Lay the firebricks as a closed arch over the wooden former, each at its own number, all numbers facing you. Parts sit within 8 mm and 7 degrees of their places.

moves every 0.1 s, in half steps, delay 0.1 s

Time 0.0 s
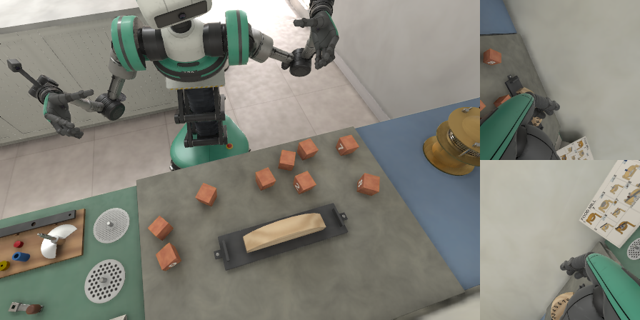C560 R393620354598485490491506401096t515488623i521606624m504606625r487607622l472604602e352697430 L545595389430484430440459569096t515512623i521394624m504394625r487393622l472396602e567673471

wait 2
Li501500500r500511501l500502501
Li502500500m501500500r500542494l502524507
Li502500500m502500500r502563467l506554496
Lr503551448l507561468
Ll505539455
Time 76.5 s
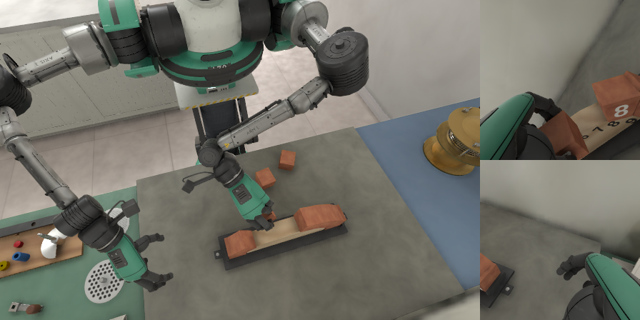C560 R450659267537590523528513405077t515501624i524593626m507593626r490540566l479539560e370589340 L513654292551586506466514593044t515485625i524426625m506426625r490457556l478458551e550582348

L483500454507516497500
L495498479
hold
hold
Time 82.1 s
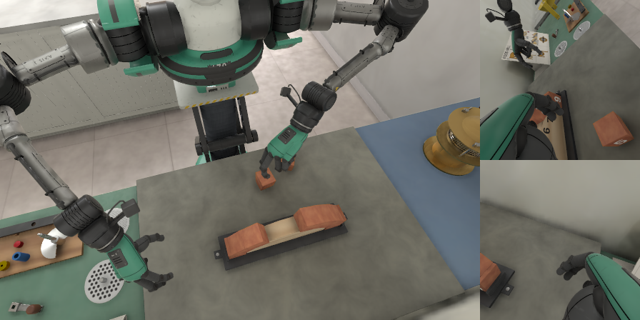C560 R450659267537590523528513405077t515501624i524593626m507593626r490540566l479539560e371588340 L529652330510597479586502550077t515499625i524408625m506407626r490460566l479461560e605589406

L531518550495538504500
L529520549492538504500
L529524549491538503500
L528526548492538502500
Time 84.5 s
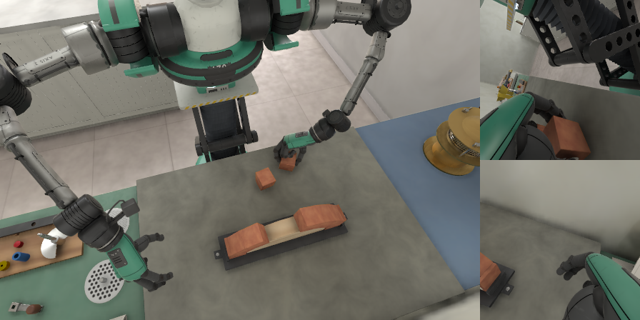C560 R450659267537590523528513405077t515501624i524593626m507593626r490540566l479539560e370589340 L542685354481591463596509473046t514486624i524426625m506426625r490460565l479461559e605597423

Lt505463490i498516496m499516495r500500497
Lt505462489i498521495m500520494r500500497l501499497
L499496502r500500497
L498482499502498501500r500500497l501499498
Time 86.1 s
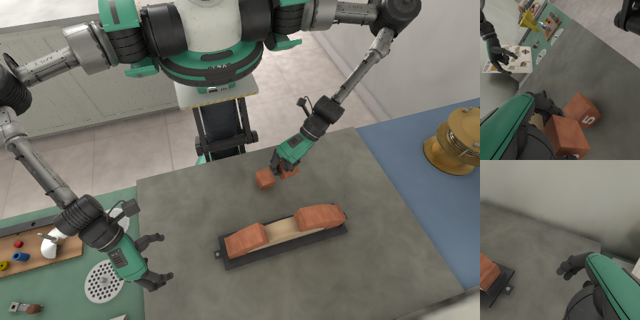C560 R450659267537590523528513405077t515501624i524593626m507593626r490540566l479539560e370589340 L536667334509597477592501539044t516485624i523426625m507426626r490457556l478458551e606592414

L483476457503460492500
L483476457501460491500
L483476457500462490500
L483476457500462490500
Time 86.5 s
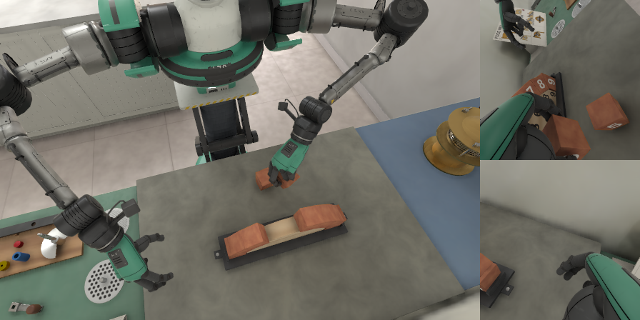C560 R450659267537590523528513405077t515501624i524593626m507593626r490540566l479539560e370589340 L533662325521596484577494564044t516485624i523426625m507426626r490457556l478458551e604590402

L482478456498462489500
L482478456495462489500e468488427
L482480456495462489500
L483480457495464487500
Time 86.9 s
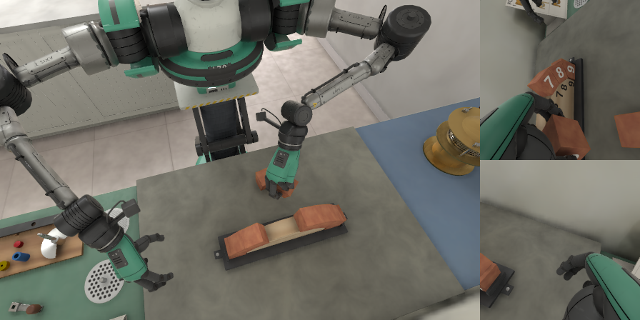C560 R450659267537590523528513405077t515501624i524593626m507593626r490540566l479539560e370589340 L530658315533594490555490583044t516485624i523426625m507426626r490457556l478458551e598589386

L483480457495464487500
L483482454492464487500
L483482454490464486500
L482484456491466484500e437490437
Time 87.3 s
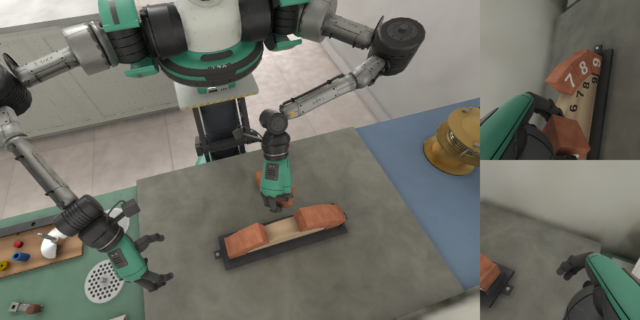C560 R450659267537590523528513405077t515501624i524593626m507593626r490540566l479539560e370589340 L527654306544590496529490595044t516485624i523426625m507426626r490457556l478458551e588588371

L482484456490466483500e431490441
L483484454487466484500e428494446
L483488454487468484500
L483490454488470482500t501462488i499519495
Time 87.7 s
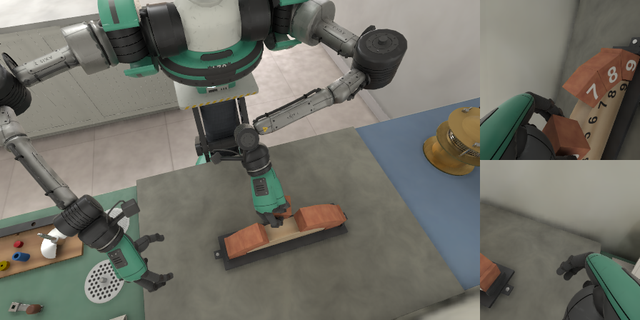C560 R450659267537590523528513405077t515501624i524593626m507593626r490540566l479539560e370589340 L524651296555584502502496600044t516485624i523426625m507426626r490457556l478458551e574586358

L483492457488470482500
L486496464489474485500
L488500472489482488500
L493500485
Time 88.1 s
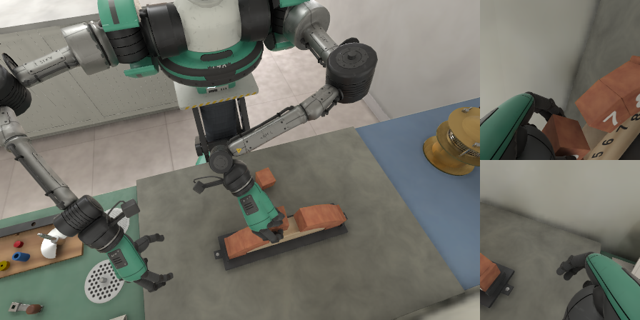C560 R450659267537590523528513405077t515501624i524593626m507593626r490540566l479539560e370589340 L521650287563577508482505598044t515485624i525426625m507426626r490457556l478458551e558588350

L498498496497498498500
hold
hold
L499520497501496498500
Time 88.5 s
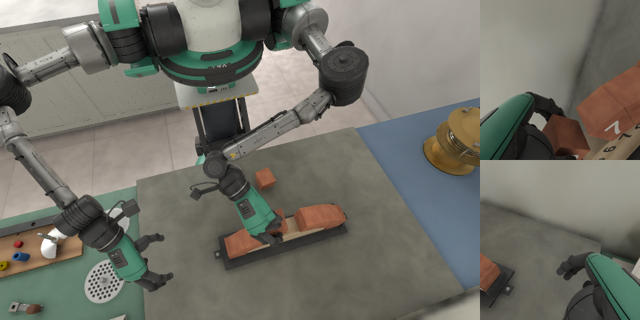C560 R451659267537590523528513405077t515501624i524593626m507593626r490540566l479539560e370589340 L521650286565576508479508598044t515485624i525426625m507426626r490457556l478458551e554589348

L500540493503494495500
L499540494503496495500t504462489m498519493
L498526499
L496516502
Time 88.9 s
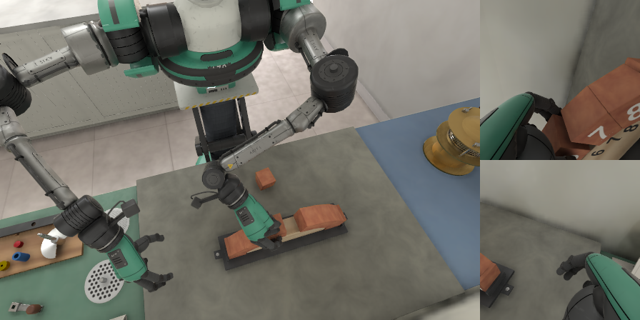C560 R450659267537590523528513405077t515501624i524593626m507593626r490540566l479539560e370589340 L521658285567574511476507597044t515485624i525426625m507426626r490457556l478458551e551594347

L496510502
L497504501
hold
hold
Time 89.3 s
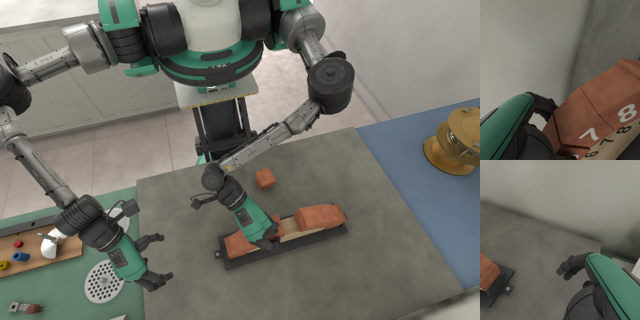C560 R450659267537590523528513405077t515501624i524593626m507593626r490540566l479539560e370589340 L520660285567574511477507597044t515485624i525426625m506426626r490457556l478458551e550595347

hold
L502500501t502470493i498514497m499514495
Lt501490499i499505499m500505499
Lt500501500i500499500m500499500
Lt500501500i500499500m500499500
Lt500501500i500498500m500498500
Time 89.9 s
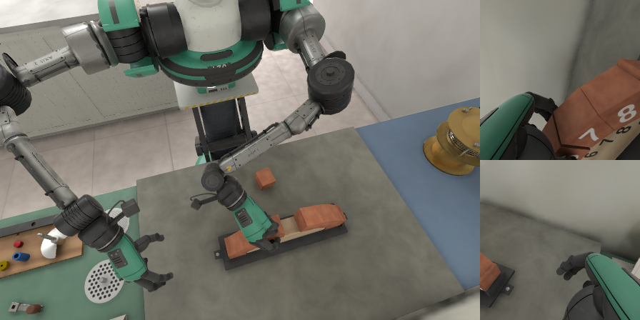C560 R450659267537590523528513405077t515501624i524593626m507593626r490540566l479539560e370589340 L520660285566574511477507597048t515487624i525425625m507425626r490457556l478458551e550595347

Lt500502500i500498500m500498500
Lt500504500i500495500m500495500r500501501l500501501
Lt500507500i500490500m500491500r500501502
Lt500510500i499486500m500487500r500502506l500501504
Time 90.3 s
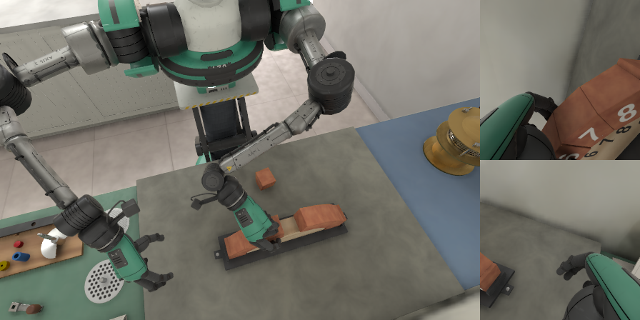C560 R450659267537590523528513405077t515501624i524593626m507593626r490540566l479539560e370589340 L521660285567574511477507597055t515490624i525421626m507421626r490457556l478458551e550595347

Lt500509500i499488500m500488500r500501504l501502506
Lt500505500m500493499r500501507
Lr500501505l500500503
L498496499r500501503l500500502
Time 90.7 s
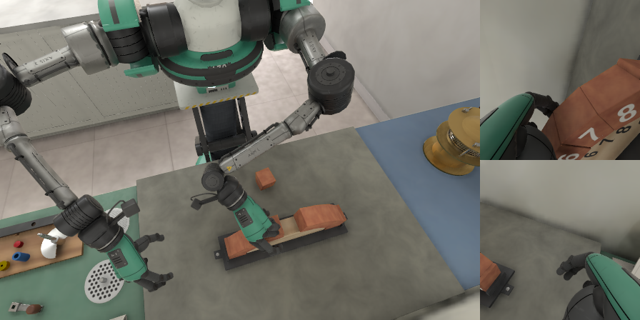C560 R450659267537590523528513405077t515501624i524593626m507593626r490540566l479539560e370589340 L521660285567574511477507597077t515500625i524407626m507408625r490459563l478461557e550595347

L488474497r500500502e491482496
L476448496501502503500r500500501
L470438498504514508500l501500501
L472438505509526516500
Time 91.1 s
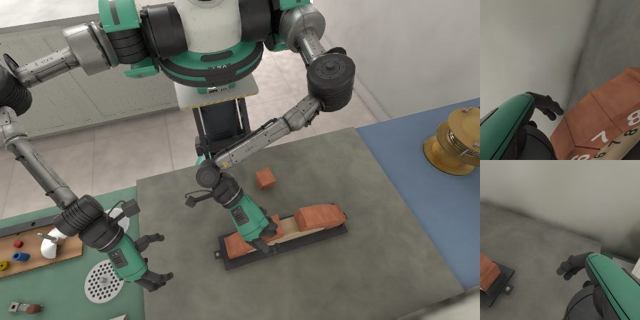C560 R450659267537590523528513405077t515501624i524593626m507593626r490540566l479539560e370590340 L517653284565575510478506597078t515500625i524407626m507408625r490460566l478460559e549592347

L478444519509530518500
L480452532509532518500
L486470549508532517500l500501500e562476526
L494488559509532516500
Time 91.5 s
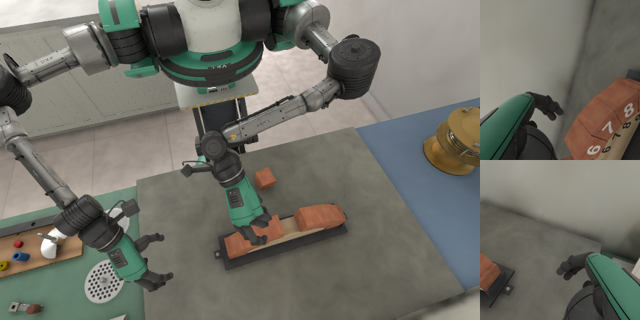C560 R450659267537590523528513405077t515501624i524593626m507593626r490540566l479539560e370589340 L511642289556583501501498600078t515500625i524407626m507408625r490460566l479460559e558586350

L502504564507534515500
L507514563504534515500
L511522561505534513500
L512526560505536513500
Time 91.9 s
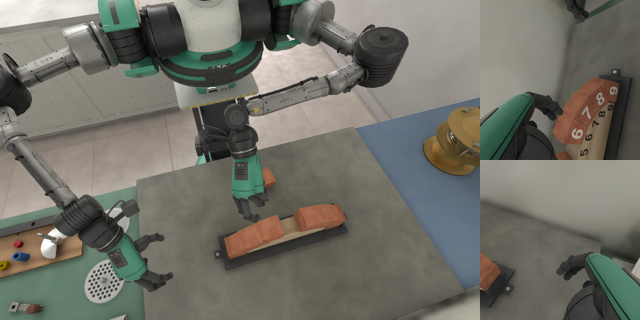C560 R450659267537590523528513405077t515501624i524593626m507593626r490540566l479539560e370589340 L512644303545589490531496595078t515500625i524407626m507408625r490460566l479461559e577586360

L514528558504536512500
L514530558502536511500e560512561
L515534556500536510500e555512565
L515534556499536509500
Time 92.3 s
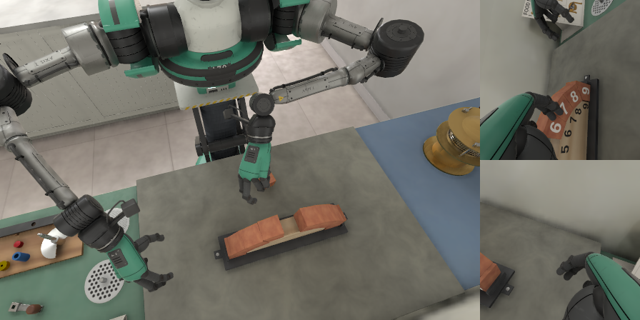C560 R450659267537590523528513405077t515501624i524593626m507593626r490540566l479539560e370589340 L514651315533592480556498583078t515500625i524407626m507408625r490460566l479461559e591589374

L516536555497536508500
L515538552497536508500
L515538552495536507500
L516538550495536504500
